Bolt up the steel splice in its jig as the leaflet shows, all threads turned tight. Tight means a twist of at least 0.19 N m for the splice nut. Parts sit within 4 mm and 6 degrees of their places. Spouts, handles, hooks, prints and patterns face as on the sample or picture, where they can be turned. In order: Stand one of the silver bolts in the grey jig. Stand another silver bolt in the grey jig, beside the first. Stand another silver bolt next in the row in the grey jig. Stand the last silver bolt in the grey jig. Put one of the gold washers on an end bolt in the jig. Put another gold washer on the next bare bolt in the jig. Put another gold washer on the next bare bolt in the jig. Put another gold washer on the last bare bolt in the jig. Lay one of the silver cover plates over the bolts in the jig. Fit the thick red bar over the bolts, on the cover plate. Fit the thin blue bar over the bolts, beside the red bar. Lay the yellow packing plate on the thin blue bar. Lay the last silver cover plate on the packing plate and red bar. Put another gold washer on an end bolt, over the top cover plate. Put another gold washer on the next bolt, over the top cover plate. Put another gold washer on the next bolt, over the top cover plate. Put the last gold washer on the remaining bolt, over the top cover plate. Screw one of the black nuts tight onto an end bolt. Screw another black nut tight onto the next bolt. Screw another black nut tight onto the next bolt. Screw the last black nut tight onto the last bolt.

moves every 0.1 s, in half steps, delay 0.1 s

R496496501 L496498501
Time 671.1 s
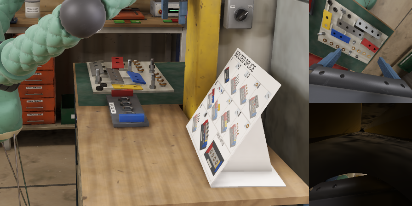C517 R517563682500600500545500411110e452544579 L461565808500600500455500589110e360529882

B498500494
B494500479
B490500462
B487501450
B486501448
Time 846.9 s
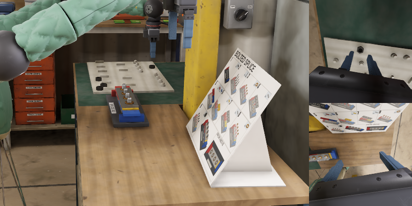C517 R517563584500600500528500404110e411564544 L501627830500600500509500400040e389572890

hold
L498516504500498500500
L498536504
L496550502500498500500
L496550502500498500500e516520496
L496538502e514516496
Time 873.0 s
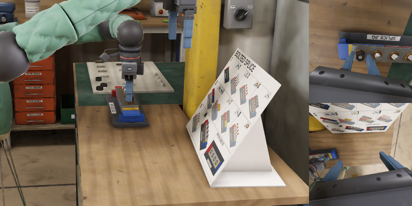C517 R517563584500600500528500404110e411564544 L482625656500600500490500600036e456583780

L496498500498392500500
L496496502500392500500
L498496502500388500500
L498496502500390500500
L498498502500390500500
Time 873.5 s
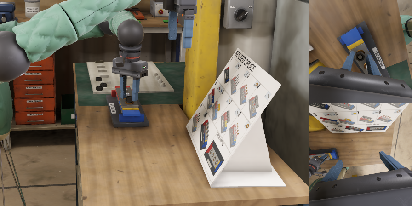C517 R517563584500600500528500404110e411563544 L482625656500600499411500545036e455578780

L498496500500390498500
L498496500500390500500
L496496502500390500500
L498498502500390500500
L498496502500388500500
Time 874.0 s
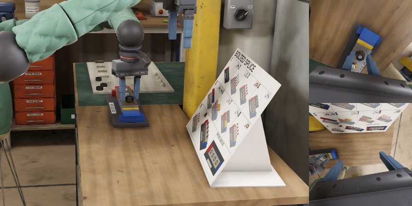C517 R517563584500600500528500404110e411564544 L482625656500600500414500449036e454571780

L498496502500392500500e492470484
L496496502500390498500
L496496502500388498500
L496496502500390500500
L498496502500392500500
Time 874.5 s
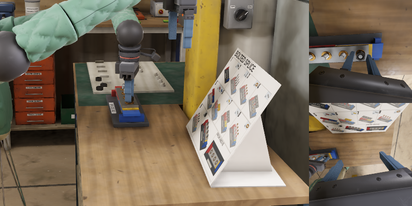C517 R517563584500600500528500404110e411563544 L482625656501600500498500400036e451561779

L498496500500390500500
L498498500500388500500
L496496502500396500500
L498496502500432500500
hold
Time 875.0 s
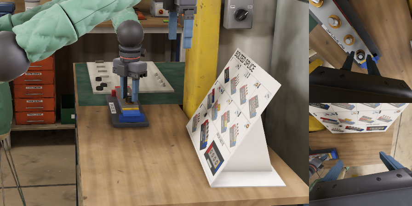C517 R517563584500600500528500404110e411563544 L482625656500600501582500443036e447551777

hold
L498498502500500500464
hold
hold
hold
